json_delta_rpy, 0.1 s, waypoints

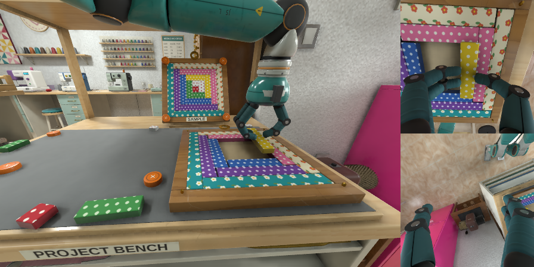R 294 -419 334, 0 0 -100, 0 100 0, 126, tips 0 -75 146, 12 74 147, -12 74 147. L 536 -18 54, 8 3 -100, 35 -94 0, 21, tips 0 21 129, 12 -18 131, -12 -18 131. Base. Head 18 22. Camera 188 28 195, 88 28 -37, 30 -95 0

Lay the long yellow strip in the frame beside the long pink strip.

{"right": {"position": {"x": 0.5, "y": 0.2, "z": -0.1}, "rotation": {"roll": 0.2, "pitch": -0.1, "yaw": -0.1}, "index": {"index_x": 0.0, "index_y": -0.1, "index_z": 0.0}}, "left": {"position": {"x": -0.3, "y": 0.5, "z": -8.7}, "grip": 0.05, "thumb": {"thumb_x": 0.0, "thumb_y": -5.9, "thumb_z": -3.0}, "index": {"index_x": 0.0, "index_y": 4.1, "index_z": -1.5}, "middle": {"middle_x": 0.0, "middle_y": 4.1, "middle_z": -1.5}}, "base": {"forward": 0.3, "left": -0.4, "turn_left": 0.0}, "head": {"pan": -0.5, "tilt": -0.1}}
